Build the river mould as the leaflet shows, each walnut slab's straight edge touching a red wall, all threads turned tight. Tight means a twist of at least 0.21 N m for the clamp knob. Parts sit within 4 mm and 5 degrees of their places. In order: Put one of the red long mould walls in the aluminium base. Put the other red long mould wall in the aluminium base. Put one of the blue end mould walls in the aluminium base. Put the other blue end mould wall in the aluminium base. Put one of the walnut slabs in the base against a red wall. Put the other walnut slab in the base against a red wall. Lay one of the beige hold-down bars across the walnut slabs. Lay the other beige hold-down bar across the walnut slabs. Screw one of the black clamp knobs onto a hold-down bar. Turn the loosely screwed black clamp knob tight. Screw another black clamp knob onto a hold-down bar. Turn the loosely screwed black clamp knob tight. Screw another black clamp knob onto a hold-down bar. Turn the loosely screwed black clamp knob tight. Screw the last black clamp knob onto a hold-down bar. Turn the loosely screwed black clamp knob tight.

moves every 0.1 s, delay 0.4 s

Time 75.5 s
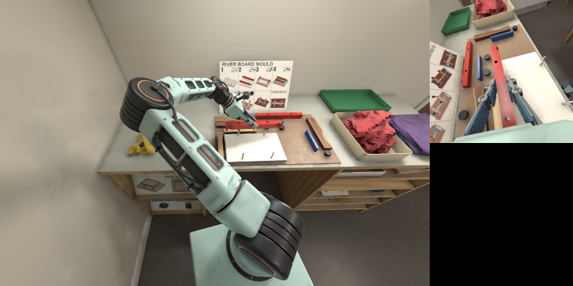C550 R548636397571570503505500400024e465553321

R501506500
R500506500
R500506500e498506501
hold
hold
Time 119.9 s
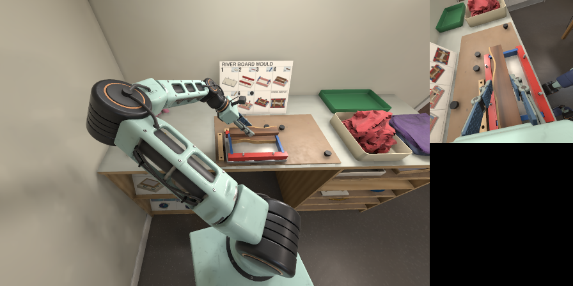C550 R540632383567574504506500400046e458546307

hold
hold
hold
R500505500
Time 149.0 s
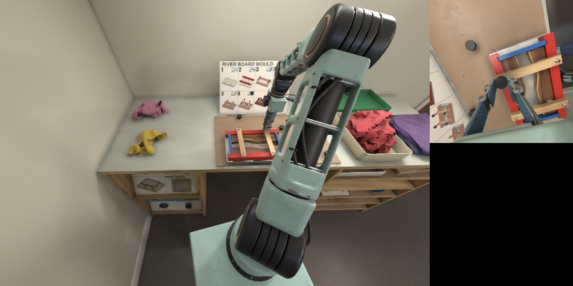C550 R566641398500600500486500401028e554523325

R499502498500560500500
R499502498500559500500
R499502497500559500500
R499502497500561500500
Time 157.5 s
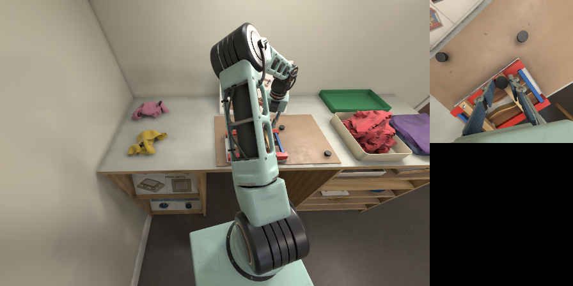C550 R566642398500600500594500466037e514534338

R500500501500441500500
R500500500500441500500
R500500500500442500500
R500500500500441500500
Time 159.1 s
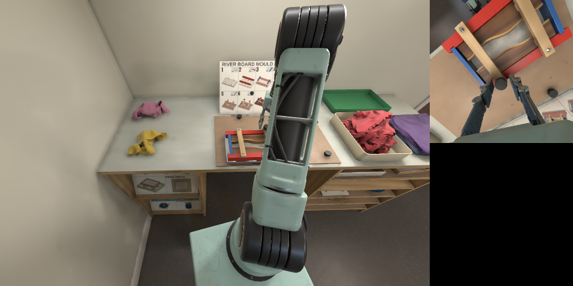C550 R566642398500600500405500530044e541523329

R500500500500442500500
R500500500500446500475
R500500500500468500500
R500500500500495500500
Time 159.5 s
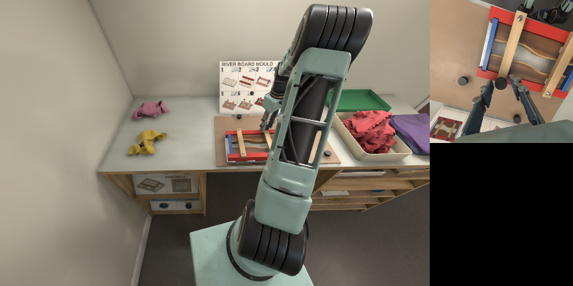C550 R566642398500600500424500435044e548523327

R499500500500525500500
R500500499500548500500
R500500499500557500500
R500500499500559500500
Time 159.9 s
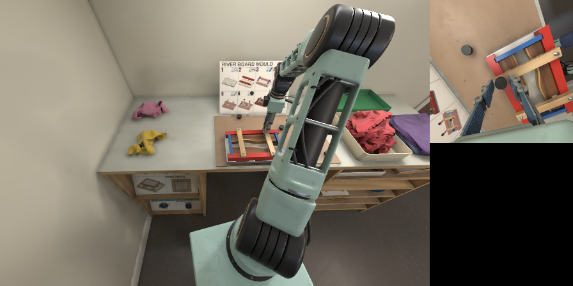C550 R566642398500600500484500401042e554524325

R500500499500559500500
R499500499500559500500
R499500499500559500500
R499500499500559500500
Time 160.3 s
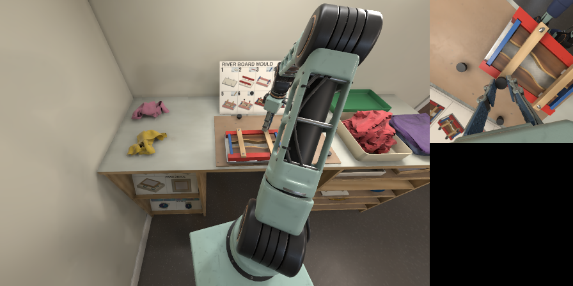C550 R566642398500600500442500418028e549523326

R499500499500559500500
R499500499500559500500
R499500499500560500500
R499500499501560500500
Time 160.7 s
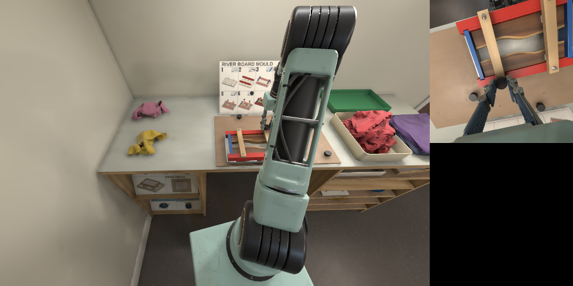C550 R566642398500600500400500494028e542523329

R498500499501559500500e479504506
R498500499500560500500
R498500499500559500500
R498500499501559500500
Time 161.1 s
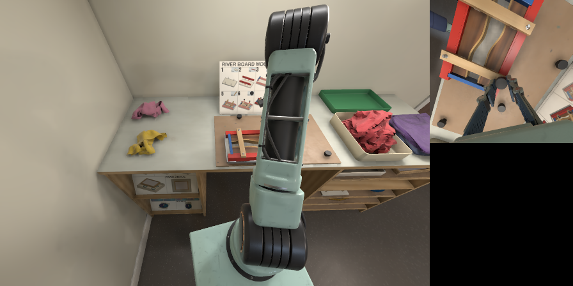C550 R566642398500600500441500581028e535525331

R498500499501559500500
R498500499500558500500
R498500500500559500500
R498500500500560499500
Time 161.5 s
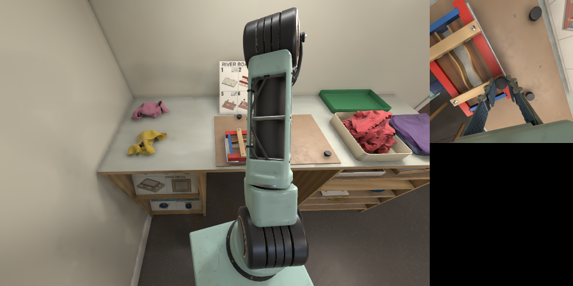C550 R566642398500600500516500599028e527527334

R498500500500559499500
R499500500500555499500
R499500500500535499500
hold
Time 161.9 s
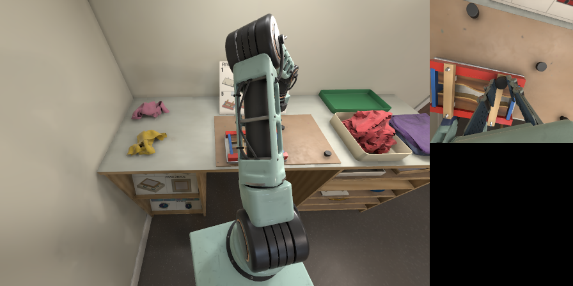C550 R566642398500600500592500540028e520531336

hold
hold
R499500500500500500510
R499500500500500500509
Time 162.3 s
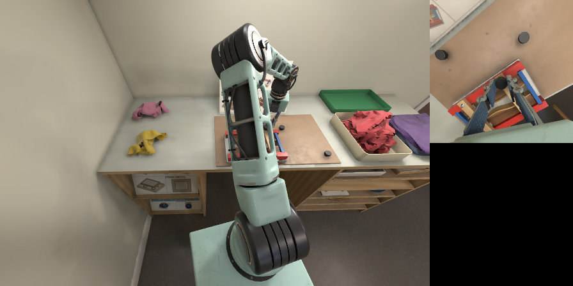C550 R566642398500600500595500470028e514534339

hold
hold
R501500500500487499507
R500500500500463500500
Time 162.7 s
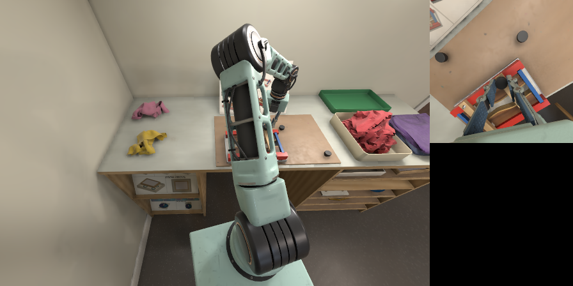C550 R566642398499600500594501466033e514535339

R500500500500446500500
R501500500500442500500
R500500500500441500500
R500500500500441500500
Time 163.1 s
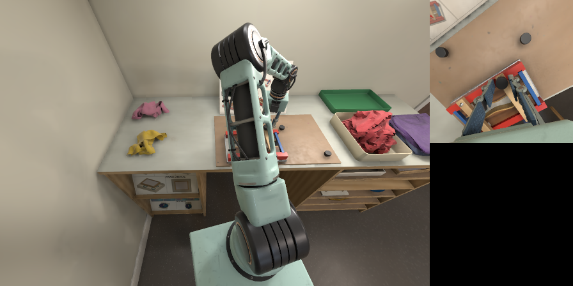C550 R566642398500600500598500482042e514534338

R500500500500441500500
R500500500500442500500
R500500500500442500500
R500499499499442500500
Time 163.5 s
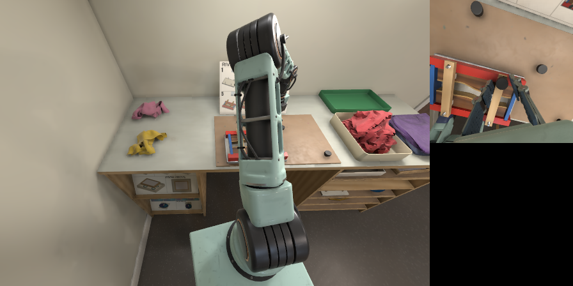C550 R566642398500600500576500565044e521530336

R500500500499442500500
R500500500500442500500
R501500500500441500500
R500500500500442500500
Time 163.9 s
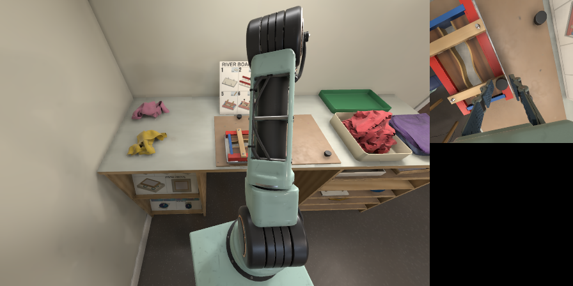C550 R566642398500600500508500600044e529526333

R500500501500441500500
R500500500499441500500
R500500499499442500500
R500500500500442501500
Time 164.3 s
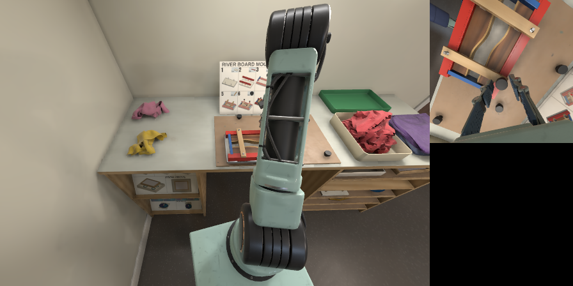C550 R566642398500600500420500560044e536524331

R500500500500441501500
R500500500500441500500
R500500500500441500500
R500500500500443500500
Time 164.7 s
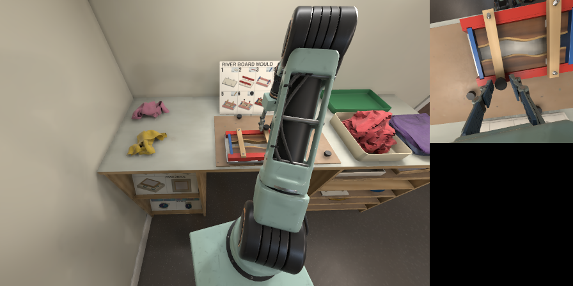C550 R566642398500600500401500486044e543523328

R501500500500457500475
R500500500500481500500
R499500500500511500500
R499500500500538500500
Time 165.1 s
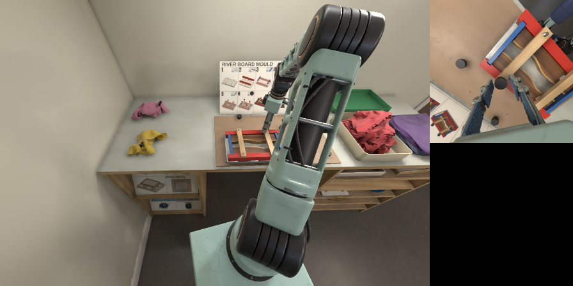C550 R566642398500600500460500408044e551523326

R499500499500554500500
R499500499500559500500
R499500499500559500500
R499500499500560500500
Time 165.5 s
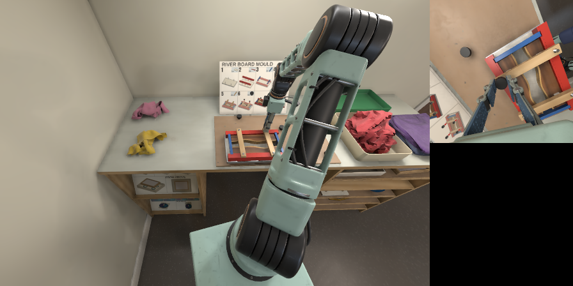C550 R566642398500600500471500404028e554524325

R499500499500560500500
R499500499500560500500
R499500499500560500500
R499500499500559500500
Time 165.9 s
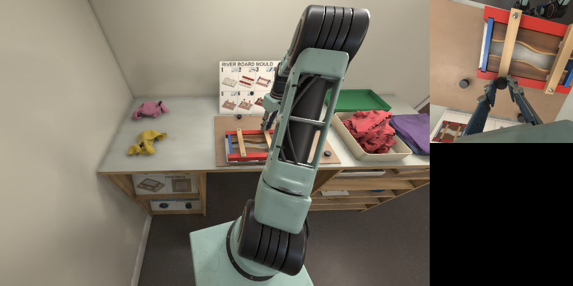C550 R566642398500600500408500461028e547523327

R499500499500560500500
R499500499500560500500
R499500499500559500500e479505506
R499500499501559500500
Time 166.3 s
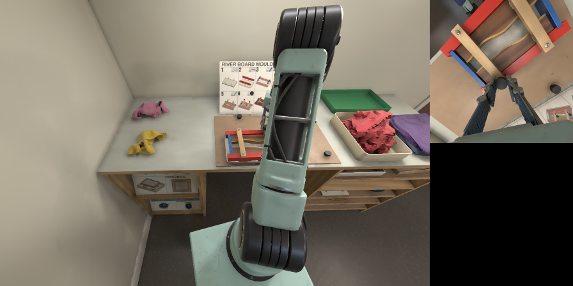C550 R566642398500600500412500547028e539524330

R498500499501560500500
R499500499500559500500
R499500499500559500500
R498500499500559500500
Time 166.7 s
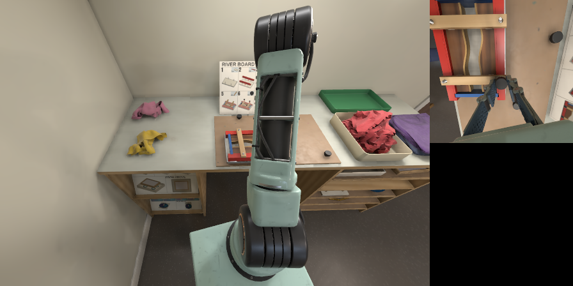C550 R566642398500600500482500598028e532525332

R498500499500559499500
R498500499500560499500
R499500499500559499500
R499500499500558499500
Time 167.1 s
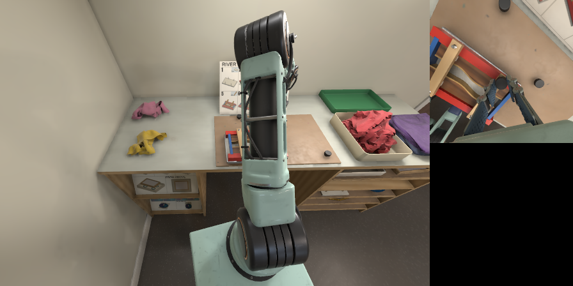C550 R566642398500600500565500576028e524528335

R499500499500546499500
R499500499500522499500
hold
hold
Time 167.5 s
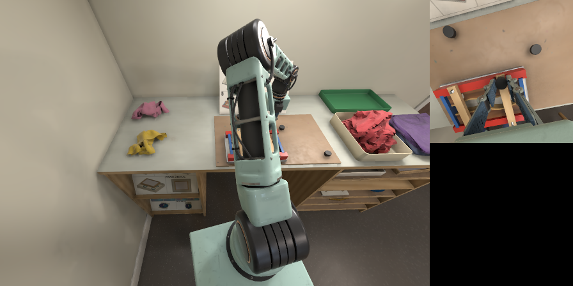C550 R566642398500600500600500497028e517532337

R499500499500500500510
R499500499500500500509
hold
hold
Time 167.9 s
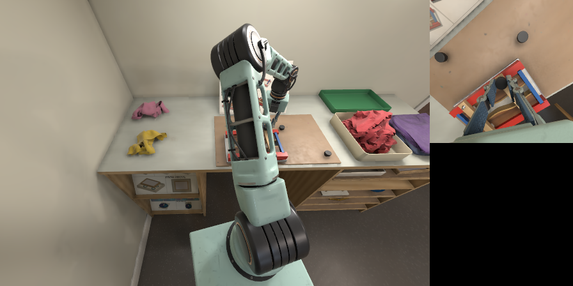C550 R566642398500600500594500467028e514535339

R500500501500496499506
R500500501500476499500
R500500500500454500500
R501499499499443500500
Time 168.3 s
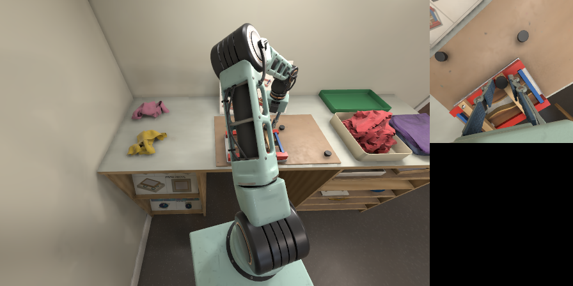C550 R566642398500600500594501467038e514534339

R501500500499442500500
R499500501500441500500
R500500500500442500500
R500500499500441500500
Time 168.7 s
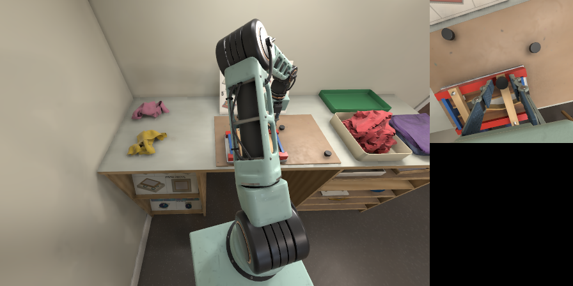C550 R566642398500600500599500514044e516532337

R500500500500441501500
R500500500499442501500
R500499501500441500500
R500500500500441500500
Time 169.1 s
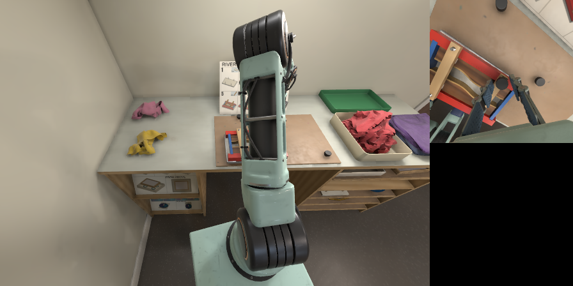C550 R566642398501600500551500586044e524528335

R500500499500442500500
R500500500500441500500
R500500500500441500500
R500500500499442500500
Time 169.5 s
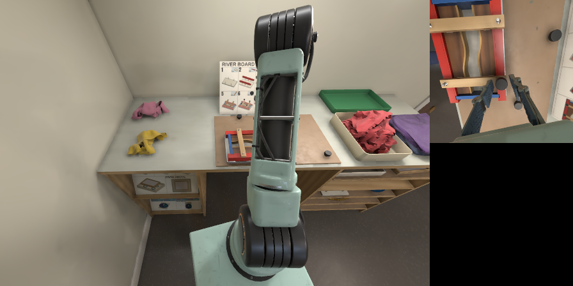C550 R566642398500600500464500593044e532525332

R500500500499442500500
R500500501500441500500
R501500500500442500500
R500500500500442500500
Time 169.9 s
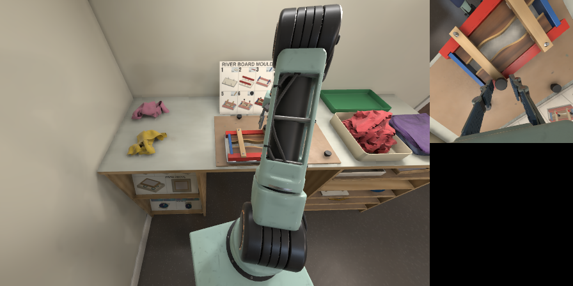C550 R566642398500600500408500540044e539524330

R500500500500442500500
R500500500500441500500
R500500500499446500475
R500500500500467500500
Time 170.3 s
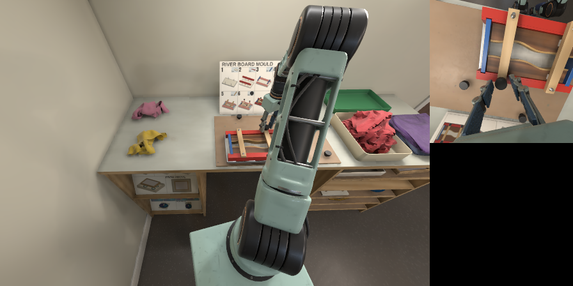C550 R566642398500600500417500444044e546523328

R500500500500495500500
R499500500500525500500
R499500499500548500500
R499500499500558501500
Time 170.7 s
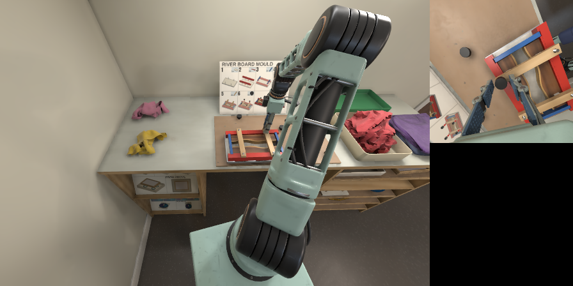C550 R566642398500600500484500401041e553524326

R499500499500559500500
R499500499500559500500
R499500499500559500500
R499500499500559500500
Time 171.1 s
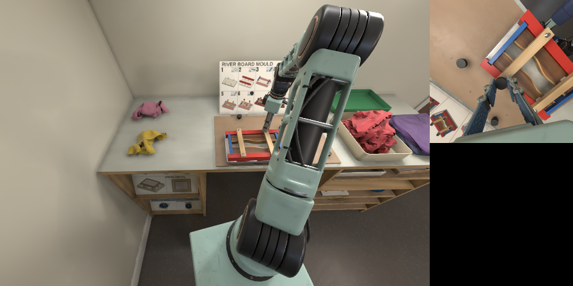C550 R566642398500600500442500418028e551524326

R499500499500558500500
R499500499500559500500
R499500499500559500500e479503506
R499500499500560500500
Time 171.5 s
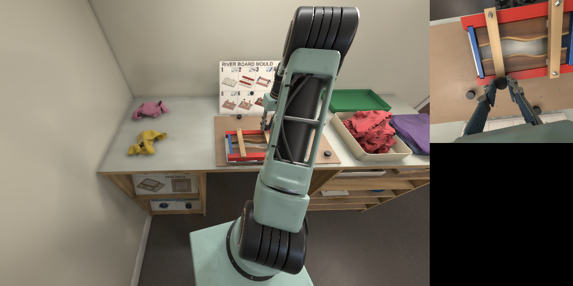C550 R566642398500600500400500494028e544523328

R499500499500559500500
R499500499500558500500
R499500499500559500500
R499500499500559500500
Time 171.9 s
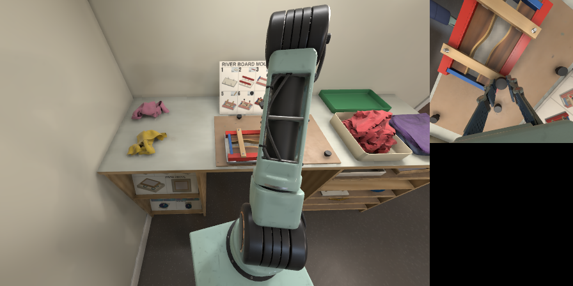C550 R566642398500600500425500566028e536524331

R499500499500558500500
R499500499500559500500
R499500499500559499500
R499500499500559499500
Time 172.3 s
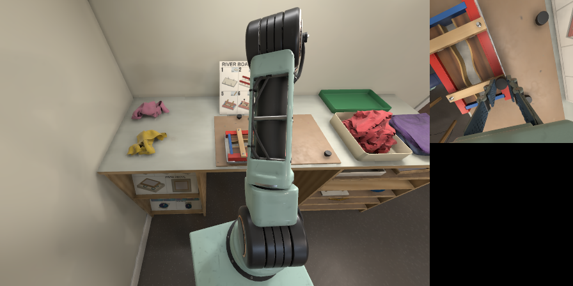C550 R566642398500600500516500599028e529527333

R499500499500560499500
R499500499500559499500
R499500499500555499500
R499500500500534500500
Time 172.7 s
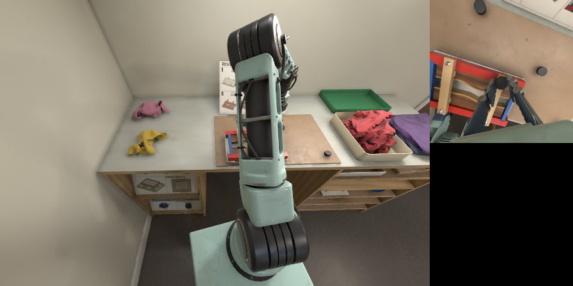C550 R566642398499600500586501550028e521530336

R499500500500513500500
hold
hold
R499500500500501500516
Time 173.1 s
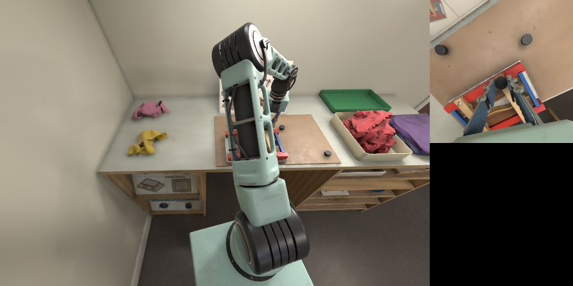C550 R566642398500600500598500478029e514534338

hold
hold
hold
R501498500
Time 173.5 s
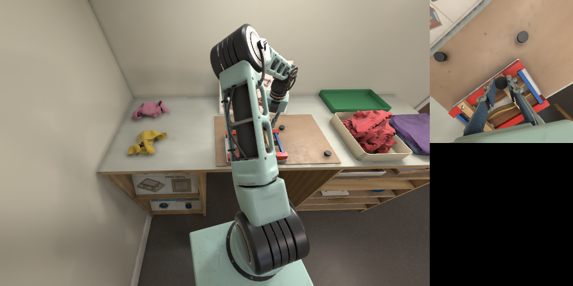C550 R566642398500600500595500468028e513535339

R501489500
R500478500
R501466500500496500500
R504461502500489500500
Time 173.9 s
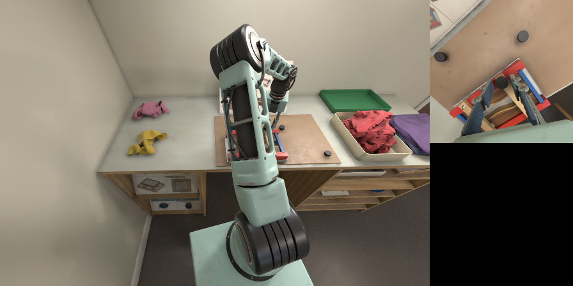C550 R566642398500600500594500467044e513535339

R510464506500474500500
R516473509499459500500
R520487510499451500500
R521496511500447500500
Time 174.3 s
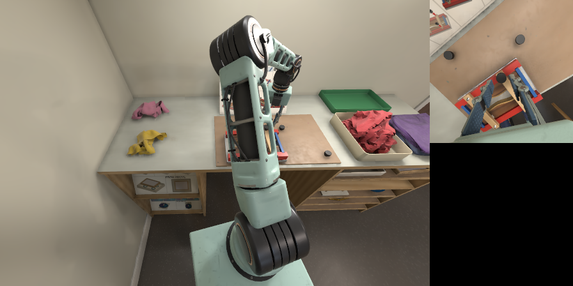C550 R566631398500600500596500471044e513531336

R520501511500447500500
R520501510500447500500
R520501510500447500500
R520501511500446500500e523510506
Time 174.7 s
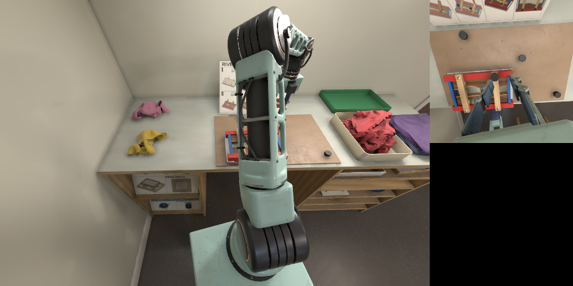C550 R572621401500600500597500524044e522527334

R520502511500446500500e523511506
R520503511500446500500e525511505
R520508510500450500500e524513505
R518515509500454500500e522515506
